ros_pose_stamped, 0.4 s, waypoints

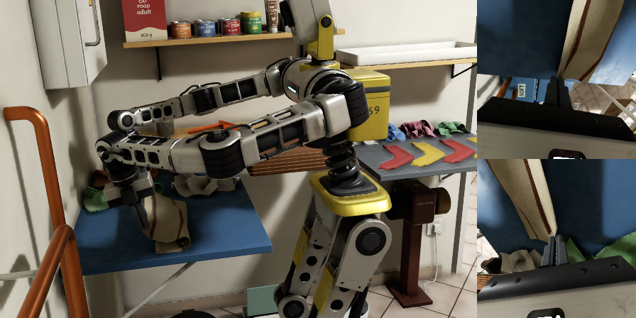R 524 -132 79, -23 0 -97, 97 1 -23, 2. L 521 125 78, -23 0 -97, -97 -1 23, 2. Base. Camera 418 1219 588, -12 -94 -31, -99 14 -5
right_pose: {position: {x: 0.5238, y: -0.1324, z: 0.0789}, orientation: {x: -0.698, y: -0.707, z: 0.082, w: 0.083}}
right_gripper: {position: 0.0019}
left_pose: {position: {x: 0.5213, y: 0.1249, z: 0.0783}, orientation: {x: 0.707, y: -0.698, z: -0.082, w: 0.082}}
left_gripper: {position: 0.0018}
base: {forward: 0.0000, left: 0.0000, turn_left: 0.000}

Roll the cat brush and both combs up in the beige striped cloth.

right_pose: {position: {x: 0.5408, y: -0.1331, z: 0.0383}, orientation: {x: -0.697, y: -0.706, z: 0.089, w: 0.091}}
right_gripper: {position: 0.0014}
left_pose: {position: {x: 0.5392, y: 0.1242, z: 0.0382}, orientation: {x: 0.706, y: -0.696, z: -0.094, w: 0.089}}
left_gripper: {position: 0.0001}
base: {forward: -0.0003, left: 0.0000, turn_left: 0.001}
